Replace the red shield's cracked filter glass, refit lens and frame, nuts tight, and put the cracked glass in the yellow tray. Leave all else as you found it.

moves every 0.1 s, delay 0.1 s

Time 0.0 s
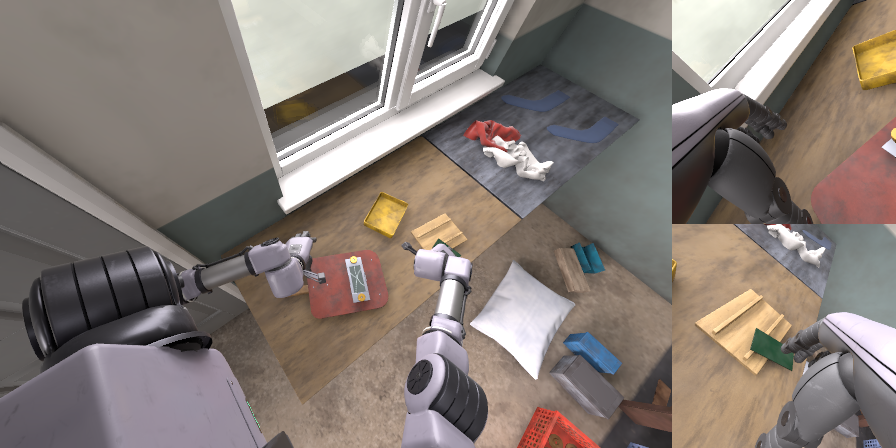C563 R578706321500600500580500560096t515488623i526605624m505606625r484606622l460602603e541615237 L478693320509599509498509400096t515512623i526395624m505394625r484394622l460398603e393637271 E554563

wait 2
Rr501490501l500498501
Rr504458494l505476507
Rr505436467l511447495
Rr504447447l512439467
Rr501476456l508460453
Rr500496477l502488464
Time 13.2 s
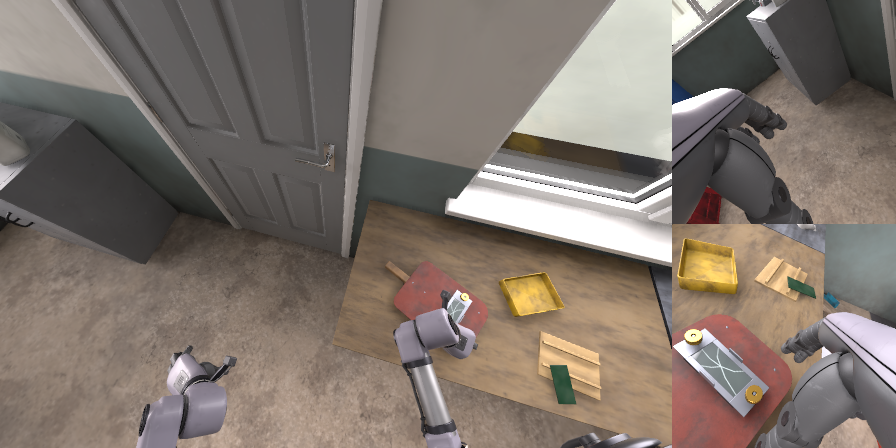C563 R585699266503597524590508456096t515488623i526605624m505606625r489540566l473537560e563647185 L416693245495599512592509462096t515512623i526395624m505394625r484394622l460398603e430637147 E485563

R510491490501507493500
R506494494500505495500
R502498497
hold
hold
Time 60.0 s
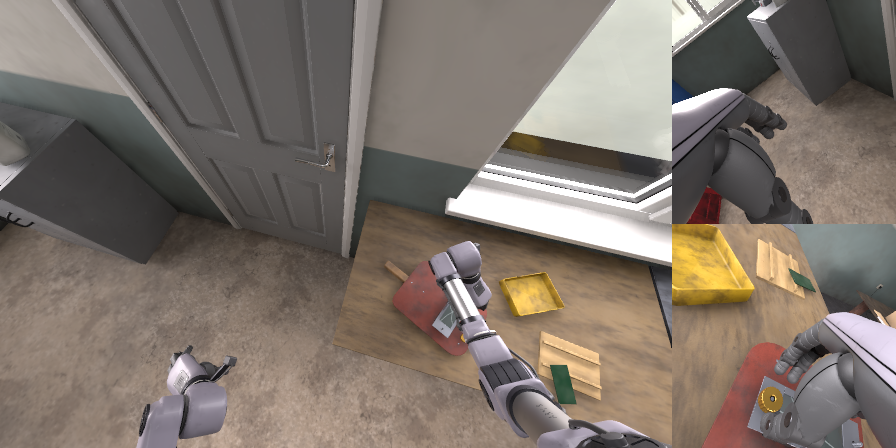C563 R613719296500600500562500422041t515519624i523575626m505575625r489540566l473538559e589649236 L416693245495599512592509462096t515512623i526395624m505394625r484394622l460398603e431637147 E485563

hold
hold
R500505500
R499510499
R498511499
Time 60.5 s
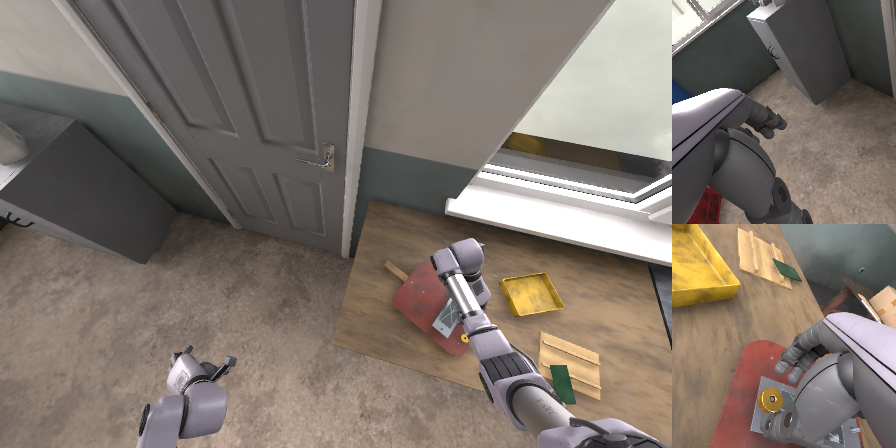C563 R613720295500600500557500418041t515519624i523575626m505575625r489540566l473538559e590648239 L416693245495599512592509462096t515512623i526395624m505394625r484394622l460398603e431637147 E485563

R499509500
R501506500
R500504500
R500502500
hold
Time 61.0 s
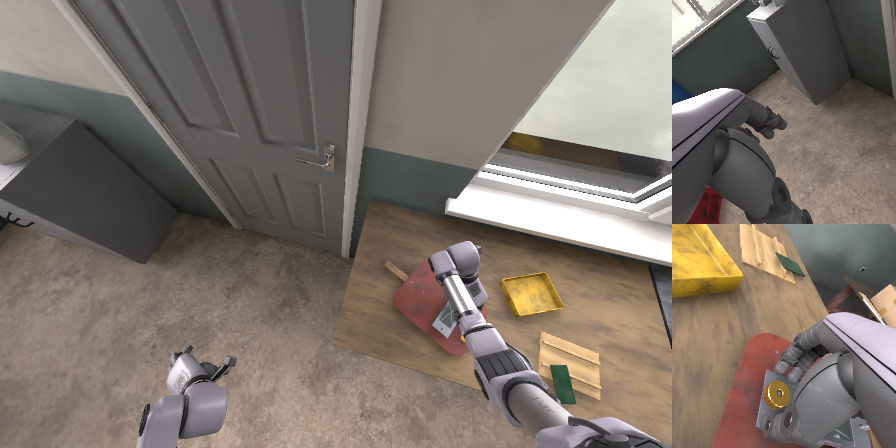C563 R613724295500600500558500418041t515519624i523575626m505575625r489540566l473538559e588649240 L416693245495599512592509462096t515512623i526395624m505394625r484394622l460398603e431637147 E485563

hold
Rt500501500i500497500m500498500
R500500500500501500500t500505500i499493500m500495500
R501500500t500508500i499490499m500491500
R501500500500502500500t500511500i499489499m500489500
Rt500510500i499494500m500489500
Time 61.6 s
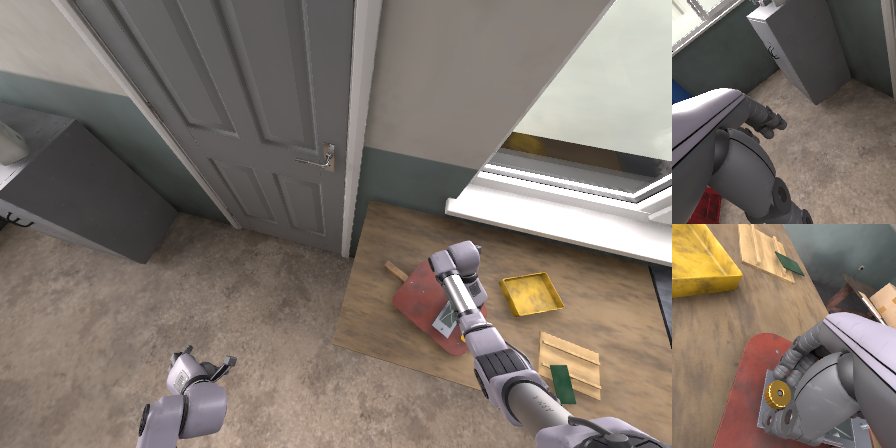C563 R613724295500600500557500418028t515524624i522567625m505568625r489540566l473538559e588648240 L416693245495599512592509462096t515512623i526395624m505394625r484394622l460398603e431637147 E485563

R500500501500502500500t500509500i500496500m500495500
Rt500499500i500499500m500499500
R500500500500501500500t502512497i499493498m500494497r500501499l500500499
R500503500t503524490i499487495m500487493r500500497l500500497
R500505500500497500500t504534485i499482493m500483491
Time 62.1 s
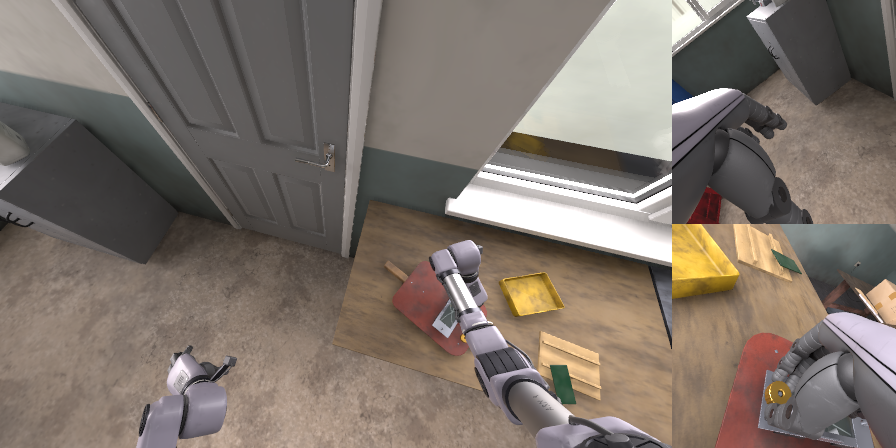C563 R613724295500600500554500416019t515529625i522563625m505562625r489540565l473538559e588648241 L416693245495599512592509462096t515512623i526395624m505394625r484394622l460398603e431637147 E485563

R500504500500477500500m500484492r500500497
R500503500500456501500t505533486i499483494m500483493r500500497l500500498
R499503498500445500500l500500498
R499503498500442500500r500500497l500500498
R499503498500443500500m500484493r500501497l500501498
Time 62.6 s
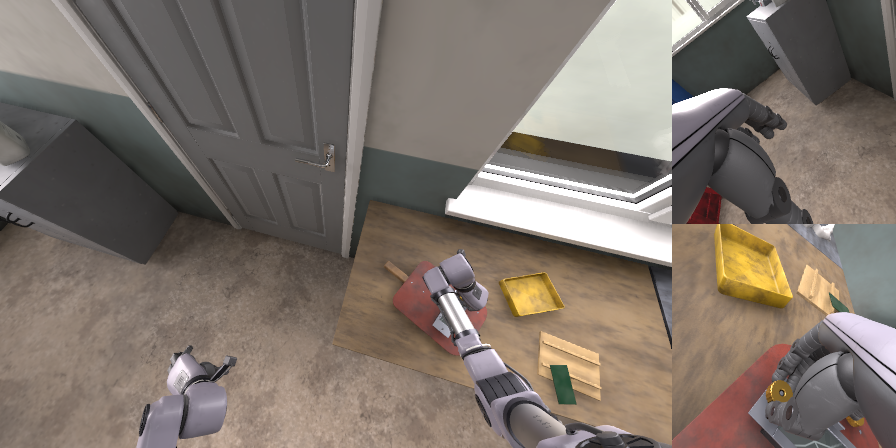C563 R613724296500600500593500464017t515530624i522562625m505561625r489540560l473538555e587651229 L416693245495599512592509462096t515512623i526395624m505394625r484394622l460398603e431637147 E485563

R499503499501443500500
R500503499501442500500r500501498l500501498
R500503498500443500500
R500503498500443500500
R499503498501443501500r500501499l500501498
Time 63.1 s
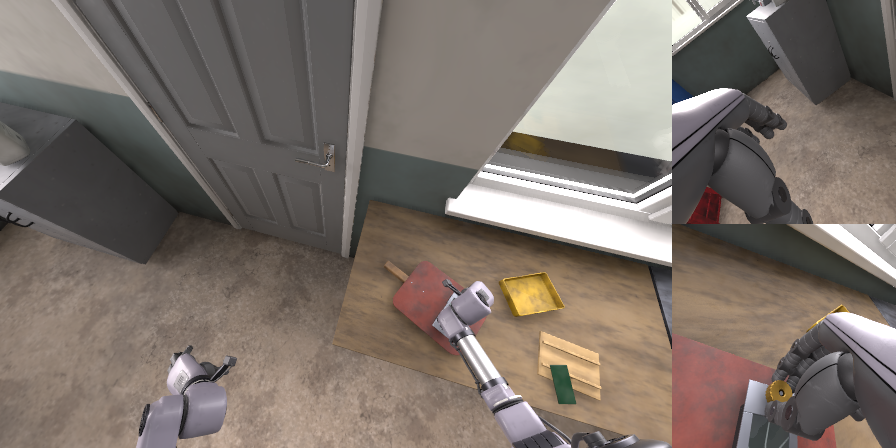C563 R613724296501600499579500561017t515530624i522562625m505561625r488541557l472539552e597647206 L416693245495599512592509462096t515512623i526395624m505394625r484394622l460398603e430637147 E485563

R500503498501447501500
R500502498500450501500
R500502498500455501500
R500503499501461501500
R500503499500464500500
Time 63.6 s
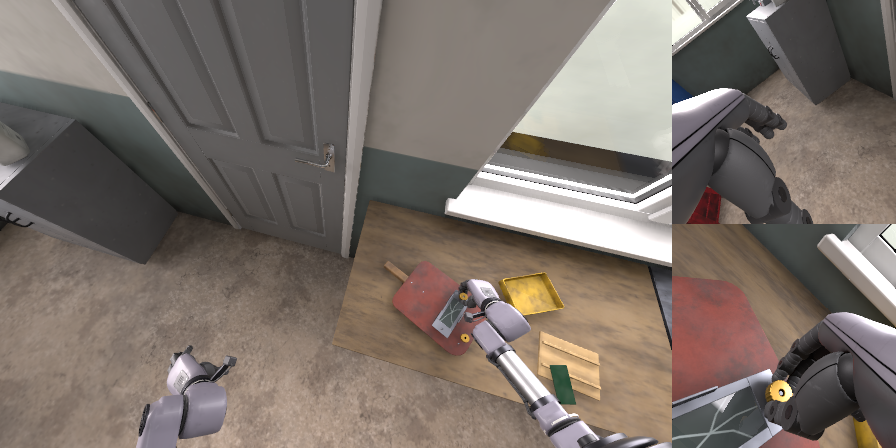C563 R613724295500600500501500600017t516530624i522562625m505561625r488542556l472540551e615636201 L416693245495599512592509462096t515512623i526395624m505394625r484394622l460398603e430637147 E485563

R501503499500465500500
R501503499500465500500
R500503498499465500500
R500503499499465500500t502533485i499482493m500485493r500501499
R500503499499461500500
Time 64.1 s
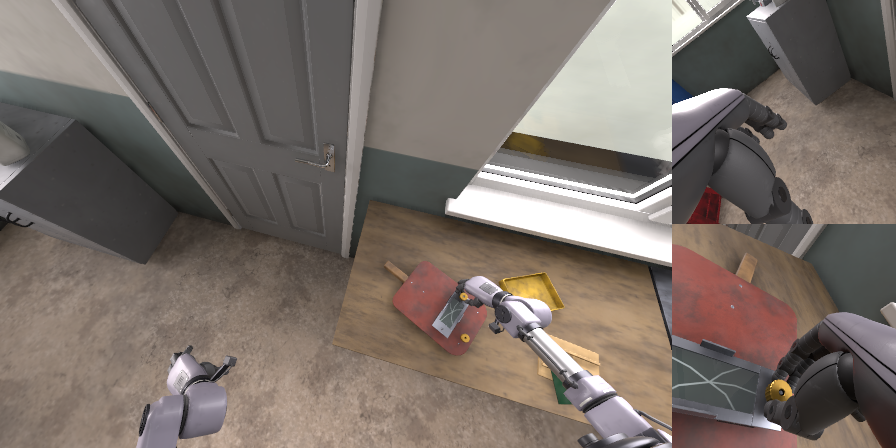C563 R613724295501600500442501582016t516530624i522562625m505561625r488542556l472540551e627627211 L416693245495599512592509462096t515512623i526395624m505394625r484394622l460398603e431637147 E485563

R500502499499455501500
R500502499499450501500
R500502499500446501500
R500502499500443500500
R500502500499443500500
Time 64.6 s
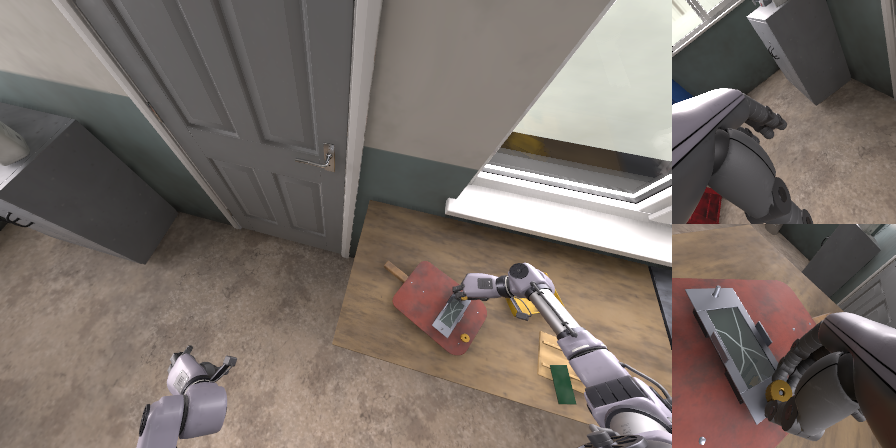C563 R613724295500600501400500508016t515530624i522562625m505561625r488543555l472540551e625629229 L416693245495599512592509462096t515512623i526395624m505394625r484394622l460398603e431637147 E485563

R500501500498444500500
R500501500499443499500
R499500499499442499500
R499499499499442499500
R499499500499458499500
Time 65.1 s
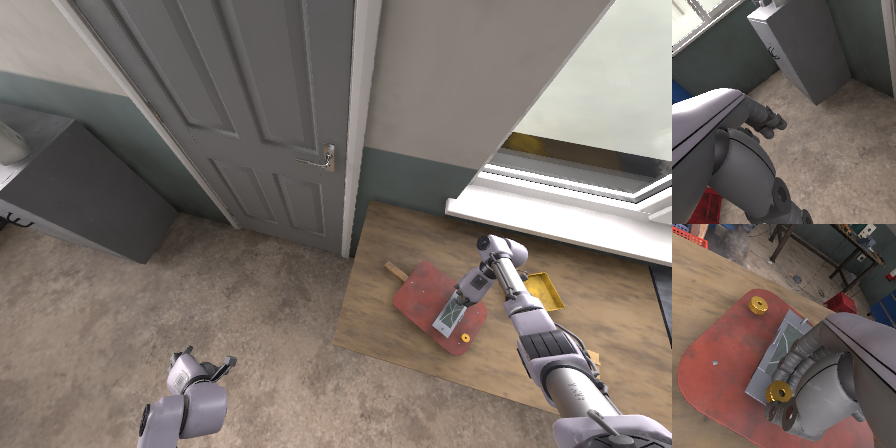C563 R613724295499600501442500419017t515530624i522562625m505561625r488543555l472540551e606638249 L416693245495599512592509462096t515512623i526395624m505394625r484394622l460398603e431637147 E485563

R499499500499479499500
hold
hold
Rt502531487i499483494m500485493
R500499500500499500500t501516495i499492497m500492497
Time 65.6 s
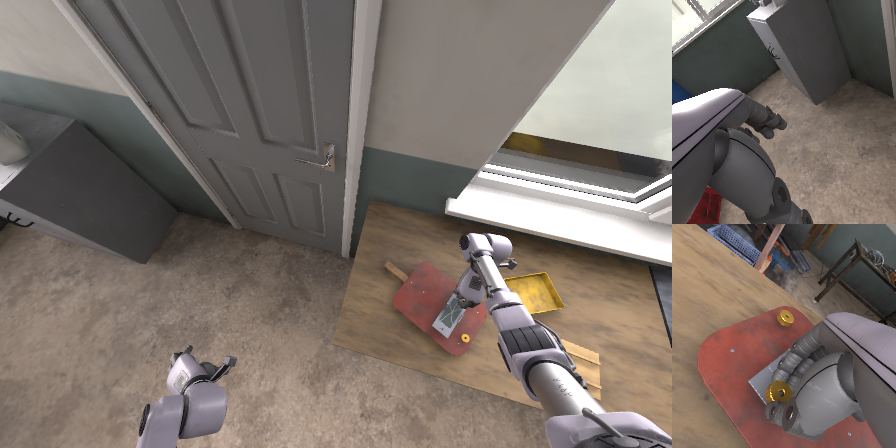C563 R613724295500600500467500406017t515530624i522562625m505561625r488543555l472540551e599641252 L416693245495599512592509462096t515512623i526395624m505394625r484394622l460398603e431637147 E485563

Rt501500500i500501500m500499500
Rt501499500m500501500
Ri500501500
Rt500500499m500501500
R500499500500503500500t500499500i500501500m500501500
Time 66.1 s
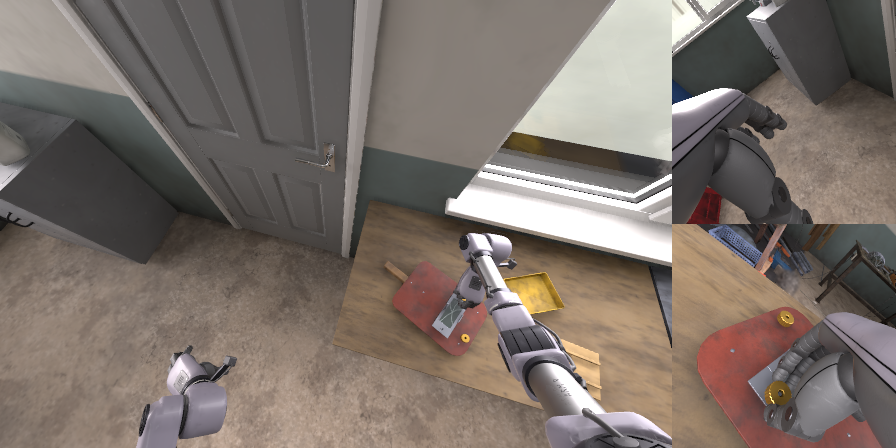C563 R613723295500600500468500405021t515528624i522564625m505563626r488543555l472540551e599641251 L416693245495599512592509462096t515512623i526395624m505394625r484394622l460398603e431637147 E485563

R501500500500522500500t500496500i500505500m500506500r500499501l500500501
R501500500500543500500t500492500i501510500m500509499r500499505l500499504
R502500500500555500500t500491500i501511500m500510499r500497506l500499505
R501500500500556500500t500494500i501506500r500497507
R500500499500558501500t500498500r500499505l500499504
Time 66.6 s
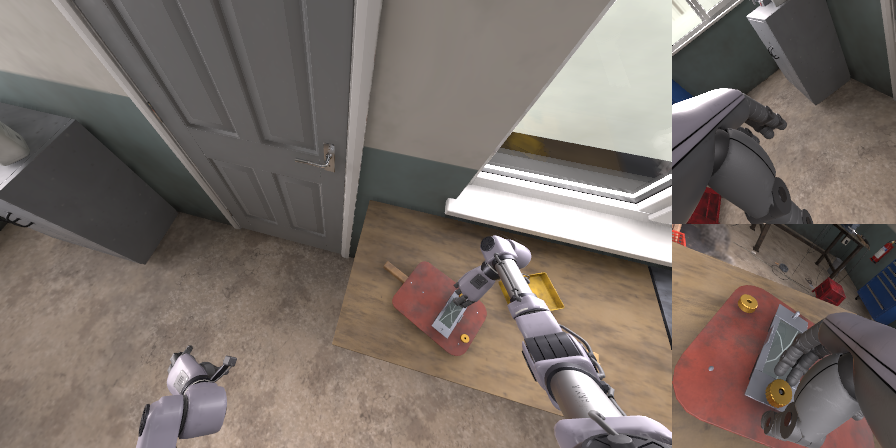C563 R613723295501600500419500441039t515519624i523575625m505573625r489541560l473539555e608637248 L416693245495599512592509462096t515512623i526395624m505394625r484394622l460398603e430637147 E485563

R500499499501558501500r500500504l500499504
R500499499501557501500l500499503
R499499499501556501500r500500502l500499502
R499500500501554501500
R500501499501551501500
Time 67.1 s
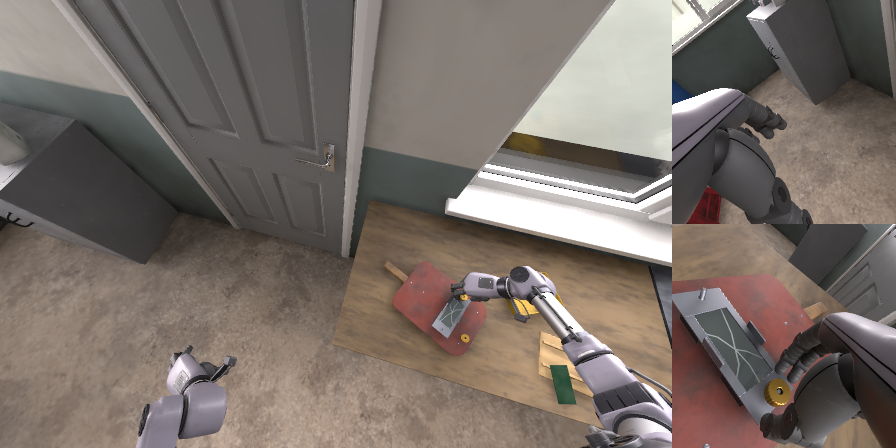C563 R613723295501600498408502539041t515519624i523575625m505575625r489540566l473538559e627627227 L416693245495599512592509462096t515512623i526395624m505394625r484394622l460398603e430637147 E485563

R500500499502545500500
R499500499502539500500
R498499500502535500500
R498500501501534500500
R498500500501533500500
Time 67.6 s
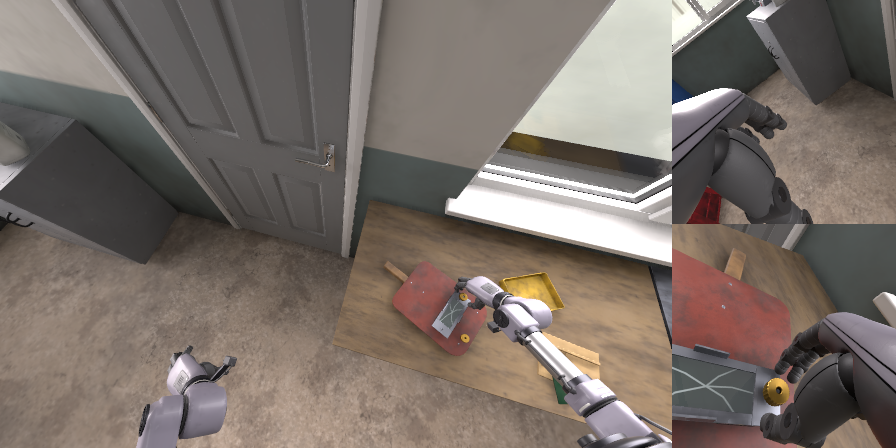C563 R613723295500600499459501591041t515519624i523575625m505575625r489540566l473537559e627627210 L416693245495599512592509462096t515512623i526395624m505394625r484394622l460398603e430637147 E485563

R499500500502534500500
R499500500501536499500
R499501500501540499500
R499501500501545499500
R499501500501550499500
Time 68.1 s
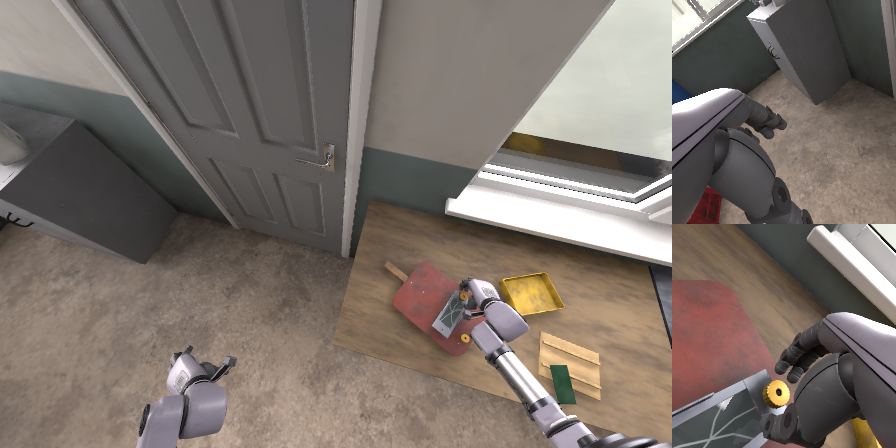C563 R613723295499600499525501597041t515519624i523575625m505575625r489540566l473537559e614636200 L416693245495599512592509462096t515512623i526395624m505394625r484394622l460398603e431637147 E485563

R499500501500554499500
R500500501500557499500
R500500501500556499500
R500500500500557499500
R499500500499557499500
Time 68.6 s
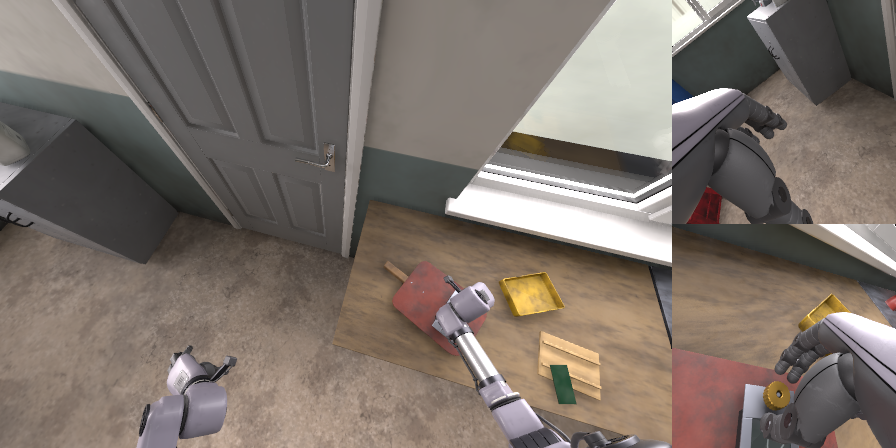C563 R613723295499600500594501533041t515519624i523575625m505575625r489540566l473537559e596647207 L416693245495599512592509462096t515512623i526395624m505394625r484394622l460398603e431637147 E485563

R499500500499558499500
R499499501499556500500
R500499500498556500500
R501499500498555500500
R500499500498541500500
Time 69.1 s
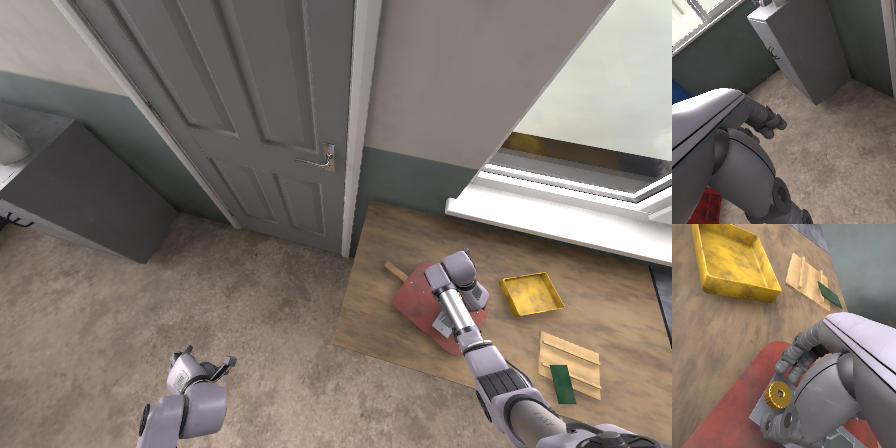C563 R613723295499600501577501436041t515519624i523575625m505575625r489540566l473537559e587650231 L416693245495599512592509462096t515512623i526395624m505394625r484394622l460398603e431637147 E485563

R500499500498519499500
R499500499499504500500
hold
hold
R501500500500501500500
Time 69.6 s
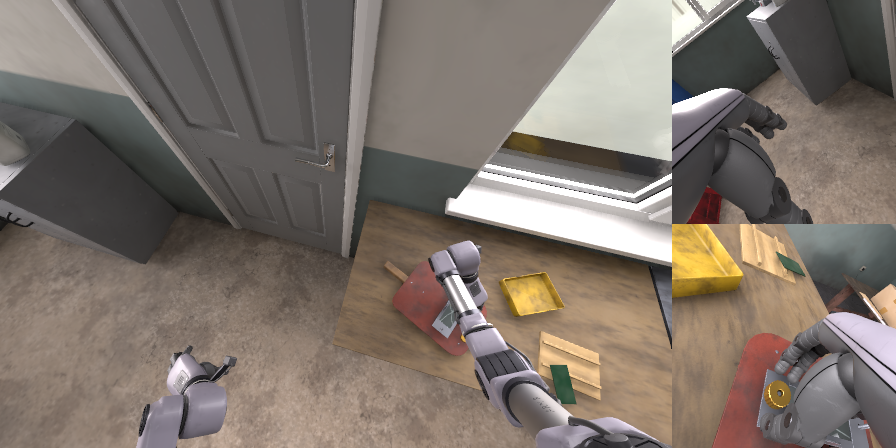C563 R613723295500600500558500418041t515519624i523575625m505575625r489540566l473537559e588648240 L416693245495599512592509462096t515512623i526395624m505394625r484394622l460398603e431637147 E485563

Rt500503500i500496500m500497500
R500500500500501500500t500507500i499492500m500493500
R500500500500501500500t500510500i499490500m500490500
R500500500500502500500t500510500i499489500m500489500
Rt500510500i499495500m500490500
